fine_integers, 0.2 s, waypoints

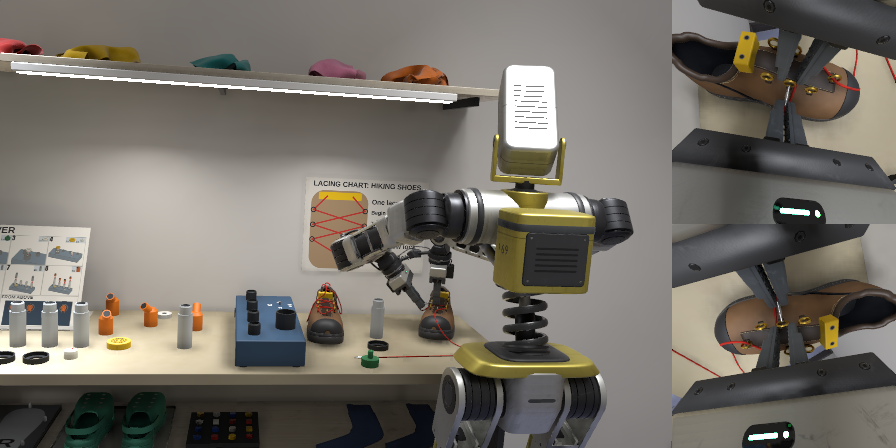R 497 21 101, 16 -6 -99, 92 -35 17, 13. L 518 63 83, -11 -65 -75, -92 36 -18, 4. Base. Camera -1269 656 554, 98 -17 -13, -17 -98 6
49747,2110,10127,24717,16981,1475,1299,51784,6275,8269,13774,-21700,7136,398,0,0,0

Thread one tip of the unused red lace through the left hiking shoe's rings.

49642,2098,10152,24747,16996,1587,1298,51019,4749,8854,13774,-21711,7115,0,-6,3,-1
